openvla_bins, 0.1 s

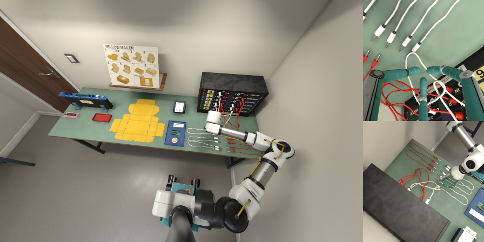R 285 26 1028, 29 17 94, -12 -97 21, 15, tips 0 -14 199, 12 7 200, -12 7 200. Base. Camera 1859, -1 -51 -86

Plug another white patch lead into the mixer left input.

125 129 139 115 130 137 22 128 128 128 128 128 128 128 128 128 128 128 128
